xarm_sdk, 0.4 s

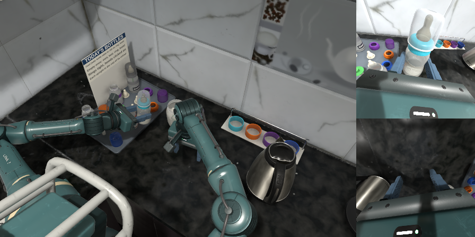R 474 100 199, 0 -1 -100, -32 95 -1, 72. L 506 357 180, 92 -10 -39, -10 -99 1, 49. Base. Camera 88 -248 998, 45 45 -77, 69 -72 -2
right.set_servo_cartesian([474.2, 100.3, 198.9, -179.5, 0.1, -161.2])
right.set_gripper_position(554)
left.set_servo_cartesian([505.7, 357.3, 179.6, 178.1, -67.3, -4.2])
left.set_gripper_position(379)
base.move(0.0, 0.0, 0.0)

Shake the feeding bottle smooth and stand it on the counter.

right.set_servo_cartesian([474.3, 100.2, 198.8, -179.6, 0.0, -161.1])
left.set_servo_cartesian([549.1, 249.7, 150.0, 176.0, -71.8, -22.9])
left.set_gripper_position(303)
base.move(-0.1, 0.0, 0.0)
